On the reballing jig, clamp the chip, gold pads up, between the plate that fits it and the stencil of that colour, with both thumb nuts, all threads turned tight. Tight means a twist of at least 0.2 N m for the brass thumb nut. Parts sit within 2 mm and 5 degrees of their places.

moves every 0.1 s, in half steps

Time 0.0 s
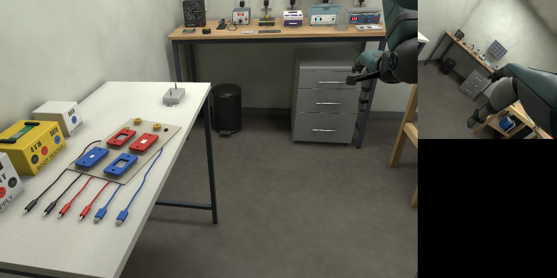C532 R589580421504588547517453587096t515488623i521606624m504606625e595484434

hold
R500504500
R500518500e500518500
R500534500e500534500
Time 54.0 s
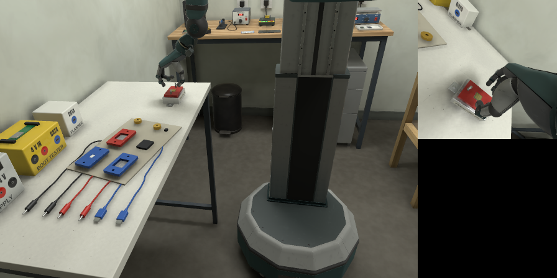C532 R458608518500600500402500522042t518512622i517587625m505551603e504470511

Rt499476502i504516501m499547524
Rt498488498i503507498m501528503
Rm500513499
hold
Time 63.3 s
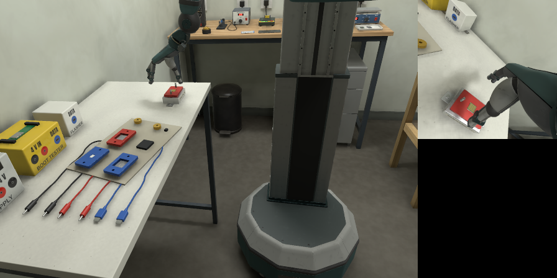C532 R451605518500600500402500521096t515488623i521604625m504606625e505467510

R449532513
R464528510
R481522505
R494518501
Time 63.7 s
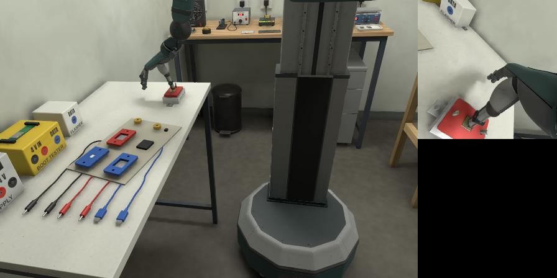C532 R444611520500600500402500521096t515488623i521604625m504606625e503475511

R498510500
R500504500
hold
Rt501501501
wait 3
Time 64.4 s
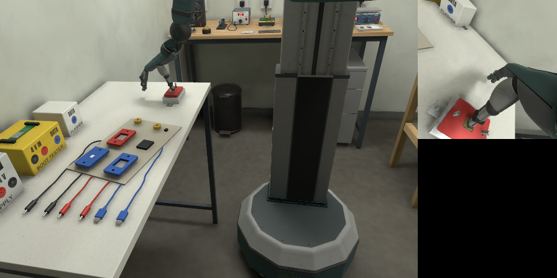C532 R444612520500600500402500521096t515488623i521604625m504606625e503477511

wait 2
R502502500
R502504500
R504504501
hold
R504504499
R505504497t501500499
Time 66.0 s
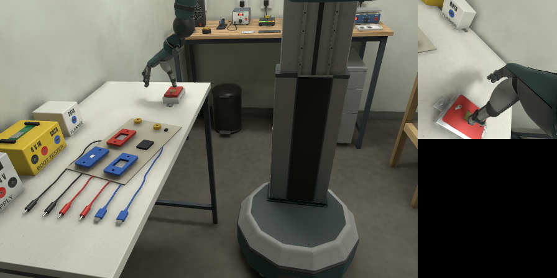C532 R449607519500600500402500521096t516491624i521604625m504606625e504470511

R560462484
R549472488
R528486493
hold
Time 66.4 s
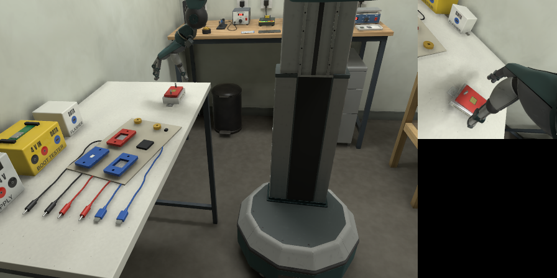C532 R459601516499600500402500521096t515488623i521604625m504606625e506462510

hold
R500500500
hold
hold
hold
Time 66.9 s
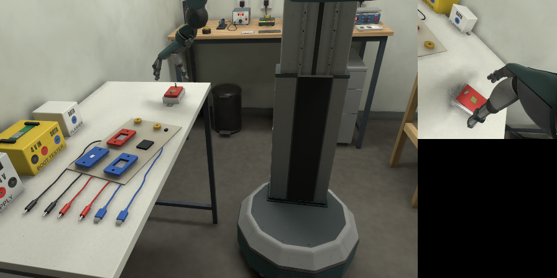C532 R459601516500600500402500521096t515488623i521604625m504606625e506462510

B502500500
B509500500
B518500500
B528500500
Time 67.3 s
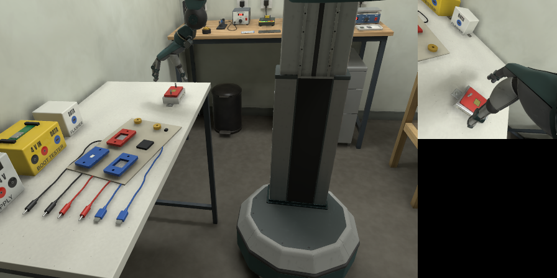C532 R458601512500600500402500521096t515488623i521604625m504606625e506462507

B538500500
B546500500
B553500500
B559500500
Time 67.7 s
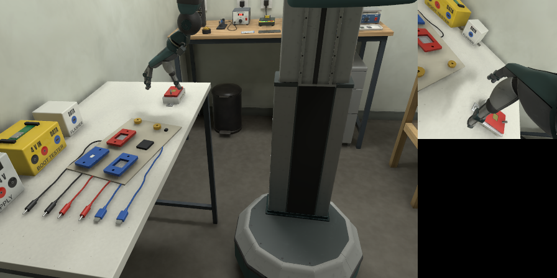C532 R453601492500600500402500521096t515488623i521604625m504606625e502462488

B564500500
B568500500
B570500500
B571500500
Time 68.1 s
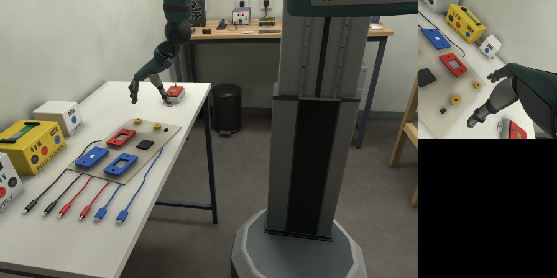C532 R447601463500600500402500521096t515488623i521604625m504606625e496462461

B570500500
B568500500
B565500500
B561500500
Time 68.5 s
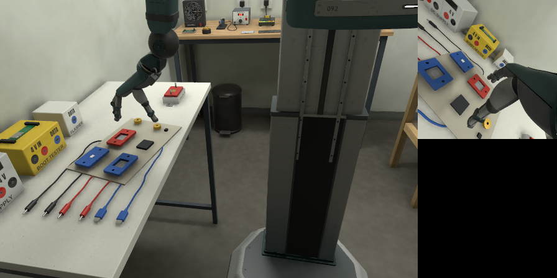C532 R441601435500600500402500521096t515488623i521604625m504606625e489462433

B555500500
B548500500
B539500500
B530500500
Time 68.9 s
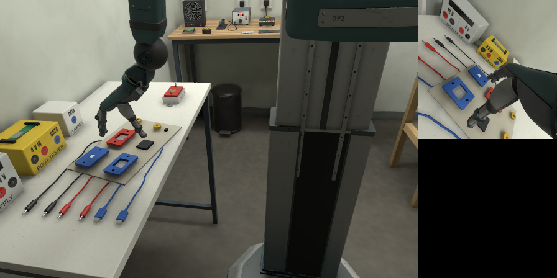C532 R437601417500600500402500521096t515488623i521604625m504606625e485462412

B521500500
B512500500
hold
hold
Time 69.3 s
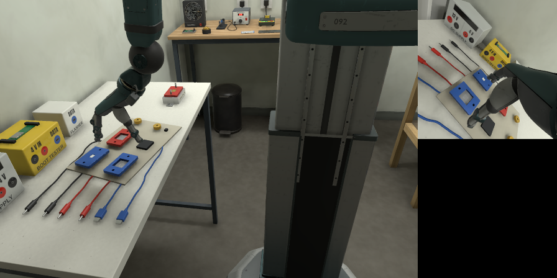C532 R436601412500600500402500521096t515488623i521604625m504606625e483462406

hold
hold
hold
R490500523500504500500t500513501i500488501m500488500
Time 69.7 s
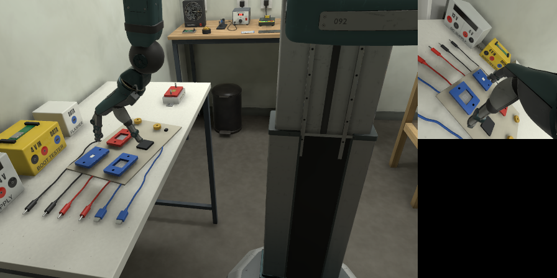C532 R436601413500600500402500521096t515488623i521604625m504606625e483462406

R479500551500510500500
R468500576500514500500t500512501i500488500m500488500
R465502593500516500500t500508500i500498499m500495500
R466504600500516500500i500497500m500495500
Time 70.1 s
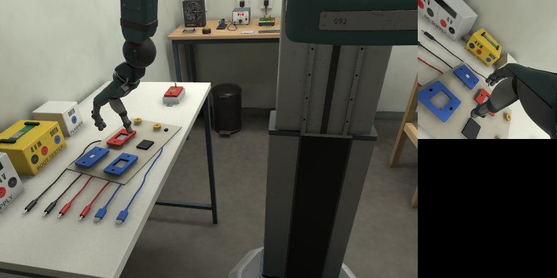C532 R430601427500600500405500530074t515503626i521591625m504593625e484465414

R473508597500516500500t500502498m500496500
R484520568500510500500t500503500i500491500m500494499
R494528535502506500500t500501500i500499500m500498500
R500522512
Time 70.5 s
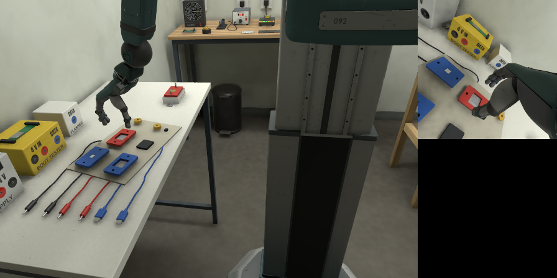C532 R426605441500600500407500538066t515506625i521586626m504588625e485471421

hold
hold
R500500500500500500500
R500500500
hold
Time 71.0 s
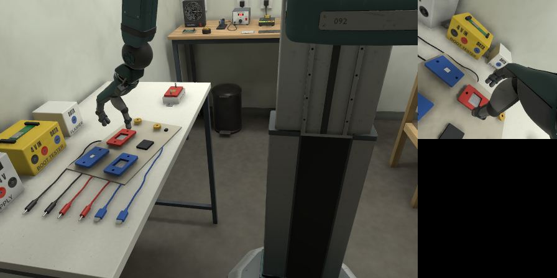C532 R426606441500600500407500538068t515505624i521589626m504588625e485472421

R500502500
R500520502
R498536502
R498542502
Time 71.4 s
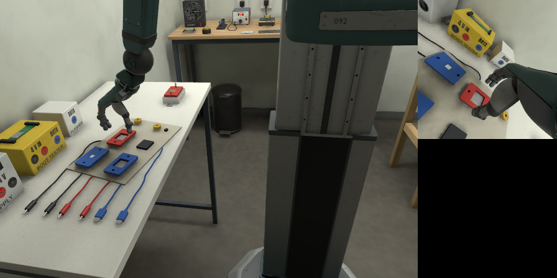C532 R425611442501600500407501538068t515505624i521589626m504588625e484476422

R498538502
R500530500
R500524500
hold
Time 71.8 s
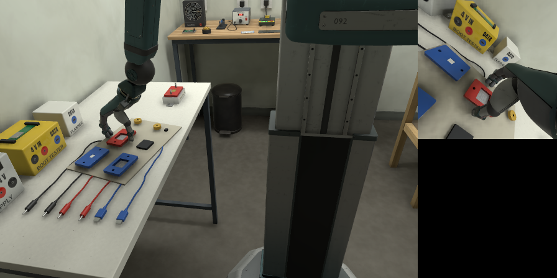C532 R425617442501600500407501538068t515505624i521589626m504588625e483482422

R500504500
hold
hold
Rt500505500i500496500m500495500
R500496500
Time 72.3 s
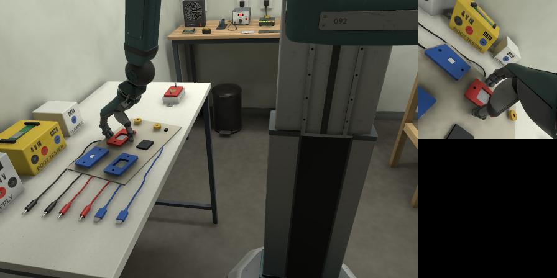C532 R425617442500600500407500538064t515507624i521587626m504586625e483483422

R500480500t500505500m500495500
R500462498t500504500i500496500m500495500
R502452490t500504500i500496500m500495500
R504450478500496500500t500504500i500496500m500495500
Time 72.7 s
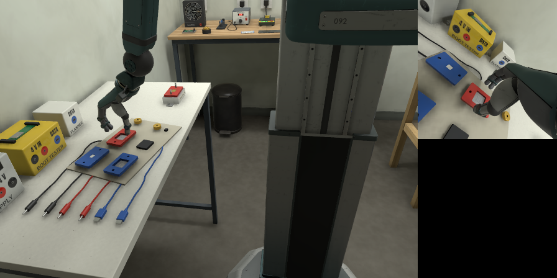C532 R425609441500600500407500538054t515512624i521582626m504580625e484476421

R510458457500492500500t500504500i500496500m500495500
R516468436500488500500t500504500i500495500m500495500
R521478418500486500500t500504500i500495500m500495500
R524484409500484500500t500504500i500495500m500495500
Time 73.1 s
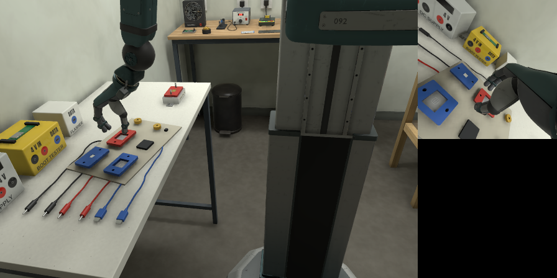C532 R429603427500600500404500529043t515517624i521577626m504574625e484467415

R530488412500484500500t500504500i500494500m500495500
R531488418498486500500t500504500i501494500m500495500
R523492437498490500500t500504500i501494500m500495500
R516494456500492500500t500504500i500494500m500495500
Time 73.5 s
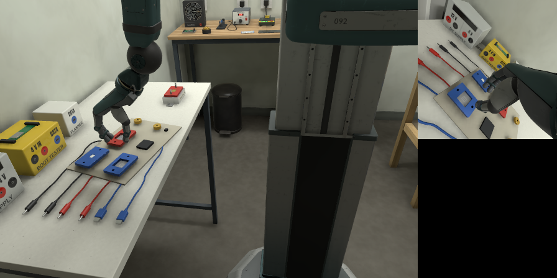C532 R434601413500600500402500521034t516521624i521570626m504569625e483463406

R508498477t500504500i500494500m500495500
Rt500504500i500494500m500495500
Rt500505500i500494500m500495500
Rt500505500i500494500m500495500
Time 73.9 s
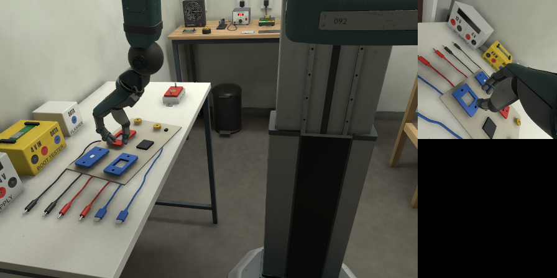C532 R435600410499600500402499519023t516525624i521563626m504563625e483462405

R500500498500500498500t499505500i500494500m500495500
Rt499505500i500493500m500495500
R500498500500500500500t500505500i500493500m500495500
Rt500505500i500493500m500494500
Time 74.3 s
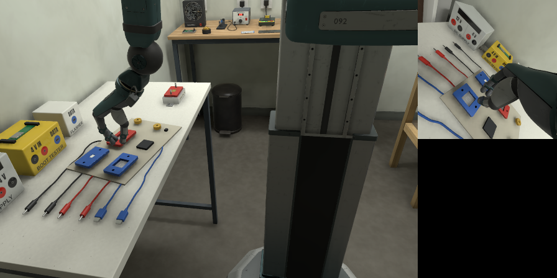C532 R435600410500600500402500519008t515532625i521555626m504556626e483462405

Rt500505500i500495499m500494500
Rt500505500
R497500508500502500500t500493500i500515500m500514500
R490500525500506500500t500479500i500526501m500525501
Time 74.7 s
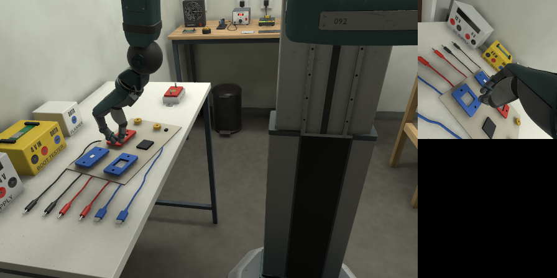C532 R435600411500600500402500520010t515533625i521558626m504558626e483462405

R481502547500510500500t500471500i500531500m500530500
R475502569500512500500i500524499
R473500581500514500500i500514499m500514499
R474500587500516500500
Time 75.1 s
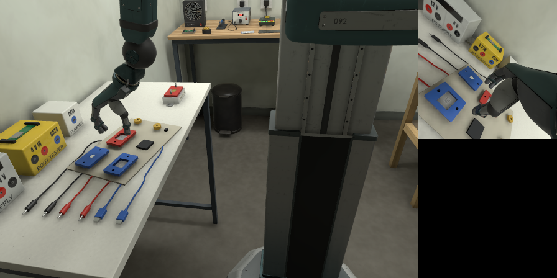C532 R430601425500600500404500529063t515507625i521586625m504585626e484464412

R478504588500516500500
R483510582500514500500
R488518565502510500500
R495524538502506500500
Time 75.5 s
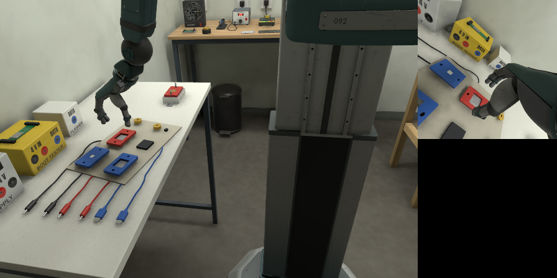C532 R426603440500600500407500537066t515506625i521587625m504587626e485469420

R499522516
R501512504
hold
hold
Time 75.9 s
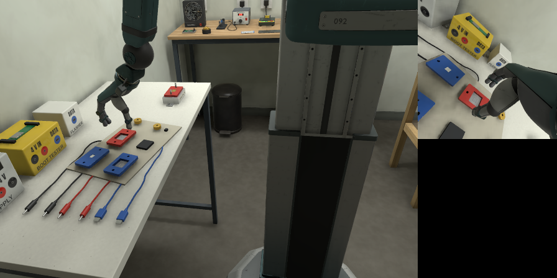C532 R426606441500600500407500538066t515506625i521587625m504587626e485472421

R500500500
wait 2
R498518502
R497538504
R497544504
